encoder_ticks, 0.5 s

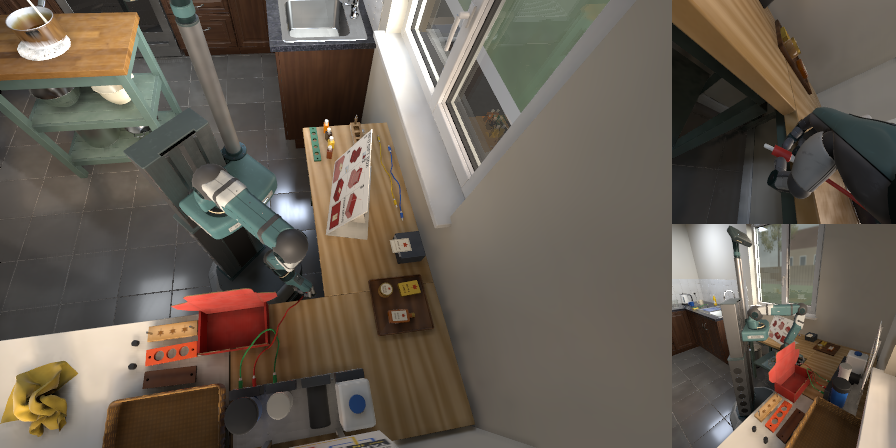R joints 1 79 127 -76 -22, 431 -7 730, 24 -23 -94, 94 28 17, 6, tips 17 32 107, 18 61 108, 6 44 74. Torso joints 736. Base. Camera 661 -209 2037, -23 38 -89, 78 62 6
2062,2952,3492,1183,1793,6,17,32,107,18,61,108,6,44,74,736,0,0,2048

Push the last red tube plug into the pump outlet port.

2063,2954,3488,1184,1793,0,18,37,104,19,53,105,6,44,72,736,0,0,2048
